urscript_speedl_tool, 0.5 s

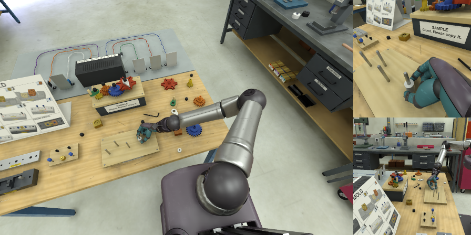R -199 803 367, -51 71 -48, -68 1 74, 11, tips 15 29 124, 16 64 126, 7 45 65, -10 42 57, -21 41 52. Base. Camera 835, 0 85 53, 100 0 0

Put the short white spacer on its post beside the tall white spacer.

speedl(in_tool([0.058, -0.001, -0.059, 0.00, 0.00, 0.00]), a=5)
rq_move(197)
set_thumb([0.000, -0.011, 0.000])
set_index([-0.002, 0.011, 0.000])
set_middle([0.000, -0.001, 0.017])
set_ring([0.000, -0.006, 0.011])
set_little([0.000, -0.003, 0.010])
set_base([0.000, 0.000, 0.000])
